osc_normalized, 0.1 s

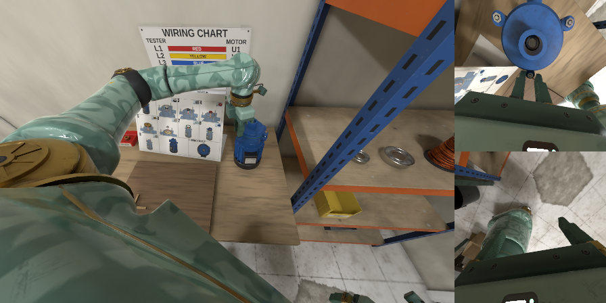R 258 -288 -13, 0 -1 -100, -12 -99 1, 110. L 484 258 211, 0 0 -100, -55 -83 0, 19. Base. Head 36 50. Camera 120 45 593, 52 38 -77, 59 -81 0

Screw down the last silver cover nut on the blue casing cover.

[0.000, 0.000, 0.000, 0.000, 0.000, 0.000, -1.00, 0.000, 0.000, 0.044, 0.003, 0.000, 0.000, 0.49, 0.000, 0.000, 0.000, 0.000, 0.000]
